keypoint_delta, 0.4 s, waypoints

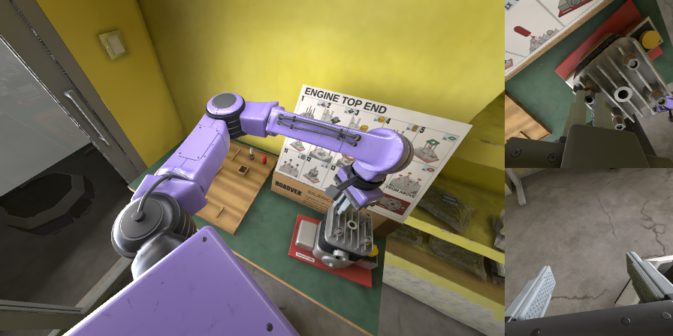R 83 1002 -391, -61 57 -55, -68 0 74, 94. L 241 454 245, 0 100 0, 29 0 -96, 12. Base. Head 48 50. Camera 1488, 0 77 64, 100 0 0

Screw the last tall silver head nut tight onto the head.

R500500500 L501500506478500516526500482 B500500500
